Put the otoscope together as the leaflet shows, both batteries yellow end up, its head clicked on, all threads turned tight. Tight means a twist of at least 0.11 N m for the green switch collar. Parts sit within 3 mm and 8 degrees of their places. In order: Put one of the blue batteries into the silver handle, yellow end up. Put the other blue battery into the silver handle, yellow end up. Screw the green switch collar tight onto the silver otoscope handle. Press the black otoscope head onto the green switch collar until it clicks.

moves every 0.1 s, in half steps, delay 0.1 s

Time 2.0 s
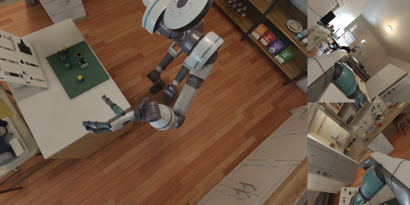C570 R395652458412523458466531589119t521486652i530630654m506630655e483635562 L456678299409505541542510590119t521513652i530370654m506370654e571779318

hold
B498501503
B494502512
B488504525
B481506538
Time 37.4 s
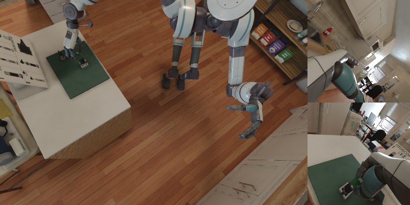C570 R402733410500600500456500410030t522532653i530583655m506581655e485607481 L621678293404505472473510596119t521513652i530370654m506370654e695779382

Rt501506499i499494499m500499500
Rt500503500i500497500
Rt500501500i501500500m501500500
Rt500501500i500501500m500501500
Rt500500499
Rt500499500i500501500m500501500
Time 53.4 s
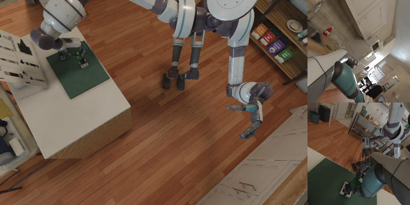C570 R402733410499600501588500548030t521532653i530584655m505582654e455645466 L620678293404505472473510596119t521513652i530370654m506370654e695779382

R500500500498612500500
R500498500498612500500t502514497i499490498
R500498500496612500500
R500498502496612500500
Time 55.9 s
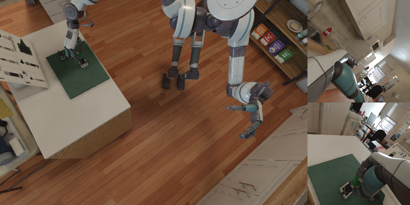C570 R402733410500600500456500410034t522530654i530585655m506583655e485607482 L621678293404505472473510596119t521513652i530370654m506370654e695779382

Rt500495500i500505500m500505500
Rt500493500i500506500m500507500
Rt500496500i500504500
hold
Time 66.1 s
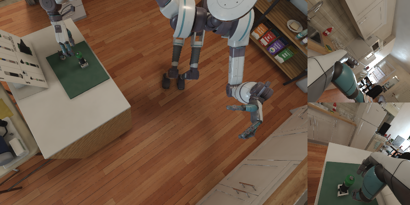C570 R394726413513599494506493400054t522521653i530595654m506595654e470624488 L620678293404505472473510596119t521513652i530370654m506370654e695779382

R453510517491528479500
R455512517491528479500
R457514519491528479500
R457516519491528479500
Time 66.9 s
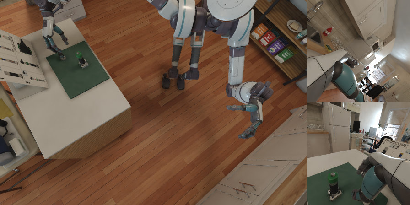C570 R376730419537588471463486408054t522521653i530595654m506595654e459641490 L621678293404505472473510596119t521513652i530370654m506370654e695779382

R461526518491528479500
R461526518491528479500
R463530516491528479500
R465530516491528479500
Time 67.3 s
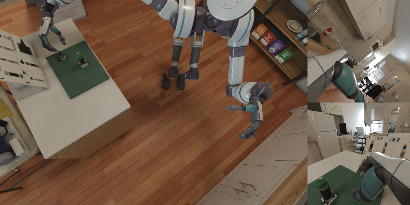C570 R368735422543579458443488419054t522521653i530595654m506595654e455649491 L621678293404505472473510596119t521513652i530370654m506370654e695779382

R465530516491528479500
R467530516491528479500
R469532516493528480500
R471530514493526482500
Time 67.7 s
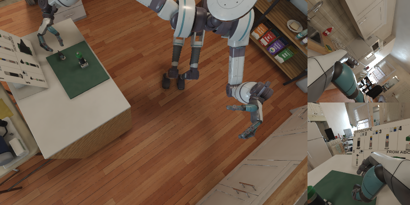C570 R361741425545569444426493433054t522521653i530595654m506595654e452657492 L621678293404505472473510596119t521513652i530370654m506370654e695779382

R477522511495520486500
R486514507497512490500
R494506504498506496500
hold
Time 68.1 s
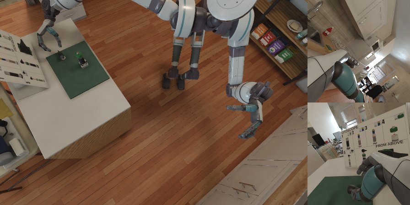C570 R356745427544562435417500444054t522521653i530595654m506595654e451661492 L620678293404505472473510596119t521513652i530370654m506370654e695779382

hold
hold
R504504496
R510510493
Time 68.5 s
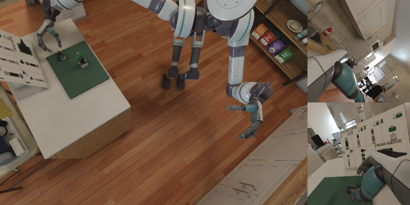C570 R356746427543561434417500445054t522521653i530595654m506595654e451661492 L621678293404505472473510596119t521513652i530370654m506370654e695779382

R519516487500498500500
R523522483
R523524479500498500500
R521522479500498500500
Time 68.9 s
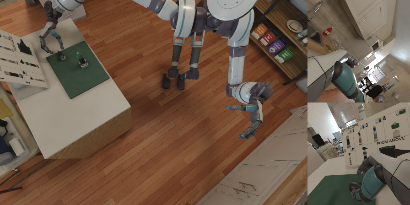C570 R359749425544561434417500444054t522521653i530595654m506595654e451660492 L620678293404505472473510596119t521513652i530370654m506370654e695779382

R515518483
R513516485
R509512489e500504506
R507508490
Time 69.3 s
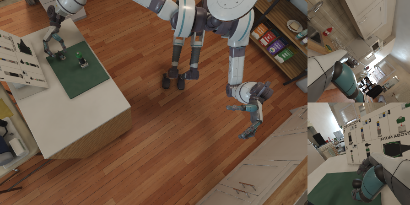C570 R363753421544561435418500443054t522521653i530595654m506595654e451660492 L620678293404505472473510596119t521513652i530370654m506370654e695779382

R502504496
hold
hold
hold
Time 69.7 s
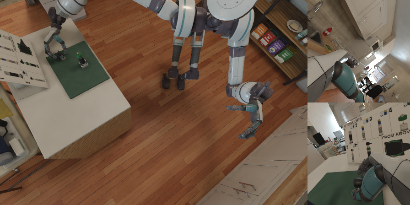C570 R364754420545561435418500443054t522521653i530595654m506595654e451661493 L620678293404505472473510596119t521513652i530370654m506370654e695779382

Rt500504500i500497500m500496500
Rt500508500i500493500m500493500
Rt500510500i500490500m500490500
Rt500511500i500489500m500489500
Rt500509500i500489500m500489500
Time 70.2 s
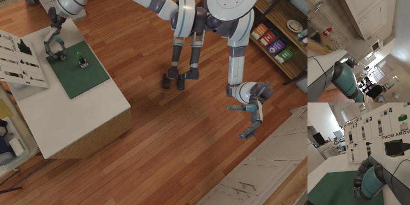C570 R364754420545561435418500443037t522529653i530586654m506587655e451661493 L620678293404505472473510596119t521513652i530370654m506370654e695779382

Rt500508500i500495500m500495500
Rt499497500i499500500m500499500
Rt500509497i499494498m500497498
Rt502521493i500486495m500493497
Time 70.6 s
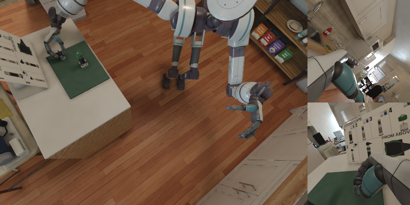C570 R364754420545561435418500443028t522533653i530581655m506581655e451661493 L621678293404505472473510596119t521513652i530370654m506370654e695779382

Rt503530490i500481493m501491496
R500496500t503529490i500481493m501490496
R500490500t503530490i499480493m501489496
R500480500
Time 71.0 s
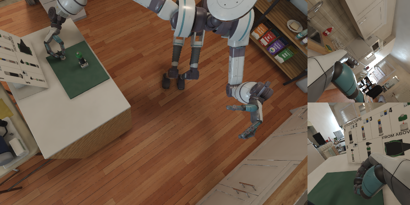C570 R364754420545561435418500443023t522536652i530579654m506580654e451661493 L620678293404505472473510596119t521513652i530370654m506370654e695779382

R500470500t503529490
R508458500t503528491i499482494
R520448499500498500500t503526492i500483495m500490497
R538438498t503525492m500491497
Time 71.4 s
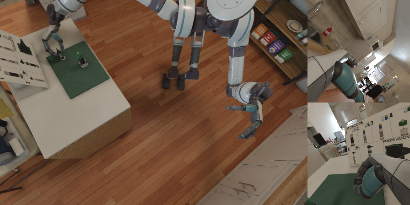C570 R365747420545562435418500443023t522536652i530579654m506579654e453657494 L620678293404505472473510596119t521513652i530370654m506370654e695779382

R554428497500498500500t502523493i500484495
R568422496t502521494i499485495m501492497
R572420496500496500500t502519495i499487496
R572422496t502518495i499488496m501493497
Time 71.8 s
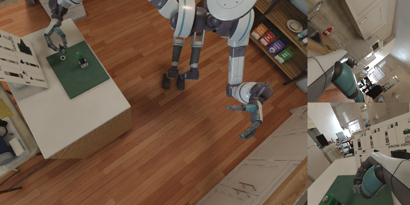C570 R377732419545562435418499443023t522535653i530579654m506580654e461642498 L620678293404505472473510596119t521513652i530370654m506370654e695779382

R568426496500496498500t502518495
R558436497
R540454498e535462514
R522474499
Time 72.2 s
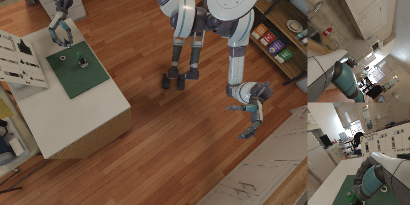C570 R390718418546562436419500441024t522535653i530579654m506579654e472626502 L621678293404505472473510596119t521513652i530370654m506370654e695779382

R508490500
hold
hold
R500500500500498500500
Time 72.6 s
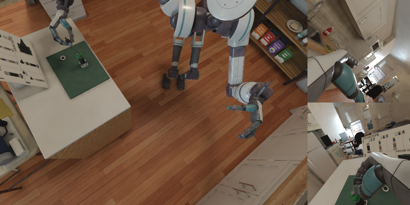C570 R392715418546562436419500441024t522535653i530579654m506579654e475624504 L620678293404505472473510596119t521513652i530370654m506370654e695779382

Rt503519494
R500500500
R502500496
R510500493t502521494i499487496
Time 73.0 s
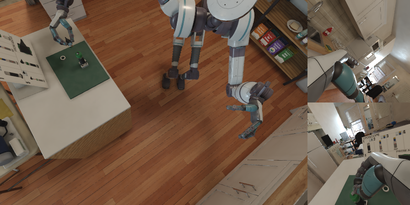C570 R392715418547562437420500440024t522535652i530579654m506579654e475624503 L620678293404505472473510596119t521513652i530370654m506370654e695779382

R521502485498500500500t502522493i499486495m500492497
R532502476
R536502470498500500500
R534504472
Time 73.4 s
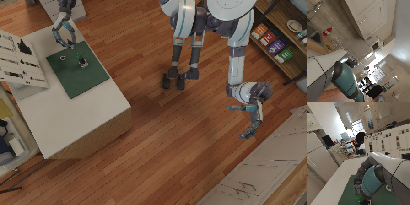C570 R397716414547561436420499440023t522535652i530579654m506579654e476623504 L620678293404505472473510596119t521513652i530370654m506370654e695779382

R527508480
R515508487498500500500
R506510494
R502510498
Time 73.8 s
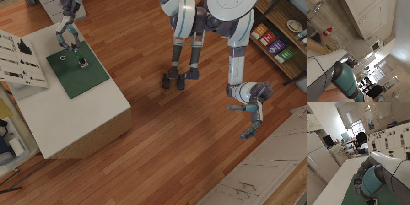C570 R401717410547560435420499440023t522535652i530579654m505579654e477622505 L621678293404505472473510596119t521513652i530370654m506370654e695779382

R500510500
R500510500
R500510500
R500508500
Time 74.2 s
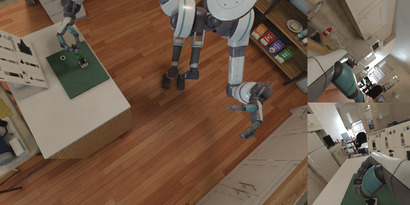C570 R402719410547560435420499440023t522535652i530579654m505579654e476624506 L620678293404505472473510596119t521513652i530370654m506370654e695779382

hold
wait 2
R500506500t502523493i500484495
R500508500
R500514500
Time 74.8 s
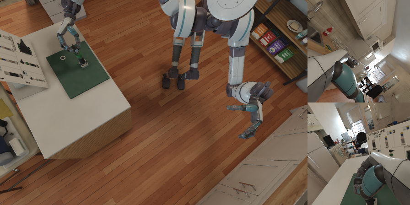C570 R402720410547560435420499440023t522536652i530579654m506579654e476624506 L621678293404505472473510596119t521513652i530370654m506370654e695779382

R500518500
R500522500
R500524500
hold
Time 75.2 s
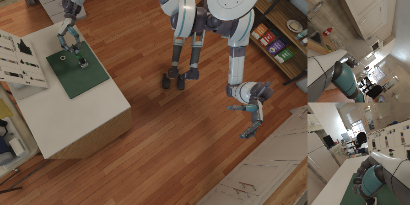C570 R402721410547560435420498440023t524536652i531579654m506579654e475625507 L621678293404505472473510596119t521513652i530370654m506370654e695779382

R498522500
R498512500
R500506498
R500500498
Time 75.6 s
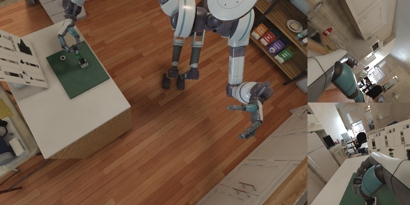C570 R402722410547560435420498440023t524536652i531579654m506578654e475626507 L621678293404505472473510596119t521513652i530370654m506370654e695779382

R498494500
R500492500
R500490500t502522493i499485495
hold
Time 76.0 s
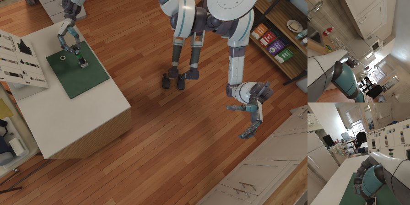C570 R402722410547560435420499440023t522536652i531579654m505579654e475625506 L620678293404505472473510596119t521513652i530370654m506370654e695779382

Rt502521494i499486496
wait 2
R500498500t503520494
R500500500
R500502500t503519495i499487496
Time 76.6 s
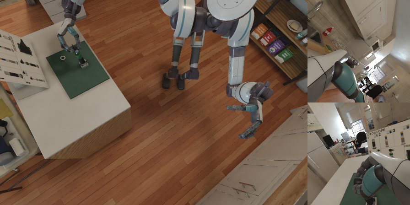C570 R402721410547560435420499440023t522535652i530579654m505579654e476624506 L620678293404505472473510596119t521513652i530370654m506370654e695779382

R500502502m501493497
Ri499488496
Rt503518495
hold
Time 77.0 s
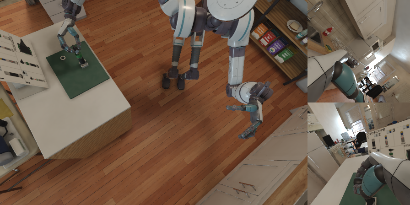C570 R402722410547560435420499440023t522535653i530579654m506579654e475625506 L620678293404505472473510596119t521513652i530370654m506370654e695779382

hold
Rt501509498i500494498m500497499
Rt499500500i500500501m500500501
Rt500499500i500501500m500501500
hold
Rt500500499i500501499m500501499
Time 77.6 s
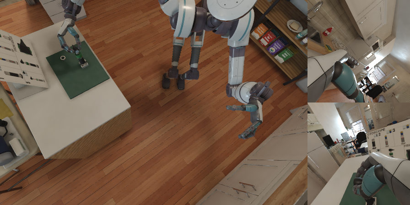C570 R402722410547560435420499440026t522533653i530580655m505580655e475625506 L620678293404505472473510596119t521513652i530370654m506370654e695779382

Rt500499500i500501500
Rt500495500i500505500m500505500
Rt500491500i500509500m501511499
Rt500490500i500511500m501513500
Ri500509500
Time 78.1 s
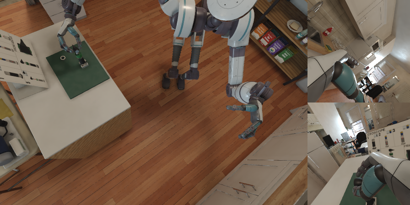C570 R402721410547560435420499440037t522529653i530585654m505586654e475625506 L620678293404505472473510596119t521513652i530370654m506370654e695779382

hold
Rm500501500
hold
R498498504
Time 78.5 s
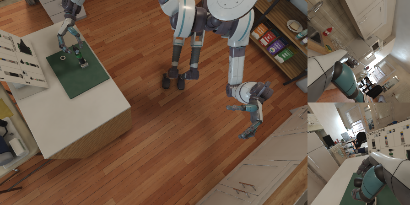C570 R402721410547560435420499440052t522522653i530594654m506595654e475625506 L620678293404505472473510596119t521513652i530370654m506370654e695779382

R493490510
R487482517
R478470529
R472456538
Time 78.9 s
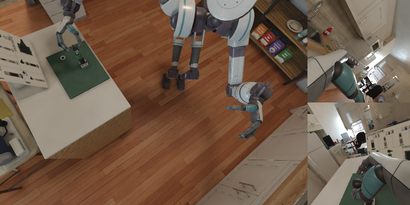C570 R400719413547560435420499440052t522522653i530594654m506595654e476624506 L620678293404505472473510596119t521513652i530370654m506370654e695779382

R467442546
R463432550
R461428552
R463428552
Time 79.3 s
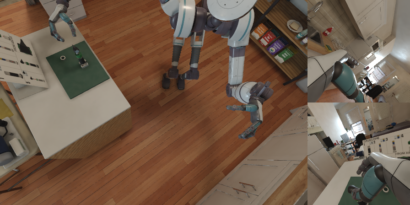C570 R392706423547560435420499441052t522522653i530594654m506595654e479620505 L621678293404505472473510596119t521513652i530370654m506370654e695779382

R469440542
R478456531
R487476517
R494490508
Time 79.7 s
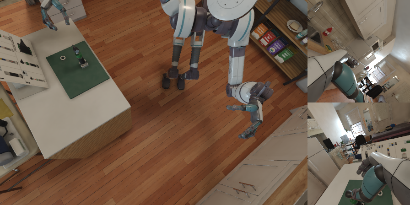C570 R386695431547560435420499441052t522522653i530594654m506595654e480618504 L621678293404505472473510596119t521513652i530370654m506370654e695779382

hold
hold
hold
hold
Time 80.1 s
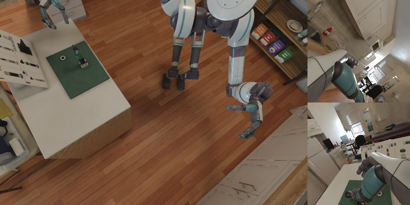C570 R386694431547560435420499441052t522522653i530594654m506595654e480618504 L620678293404505472473510596119t521513652i530370654m506370654e695779382

hold
hold
hold
hold
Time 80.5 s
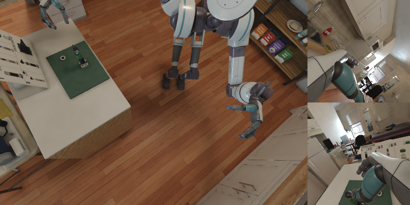C570 R386694431547560435420499441052t522522653i530594654m506595654e480618504 L620678293404505472473510596119t521513652i530370654m506370654e695779382

done
